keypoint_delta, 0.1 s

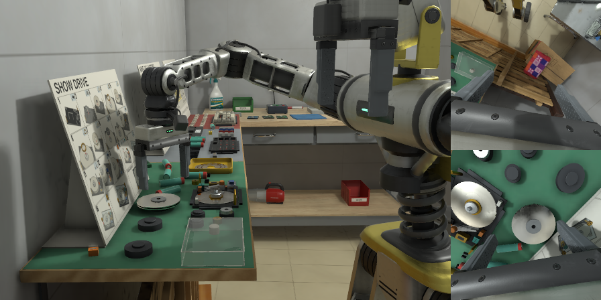R -136 272 945, 1 100 1, -67 1 -74, 106. L 153 64 557, 0 100 0, 27 0 -96, 110. Base. Camera 1348, 0 22 98, 100 2 0

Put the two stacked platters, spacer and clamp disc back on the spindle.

R486511497487501508510499490 L500500500 B500500500
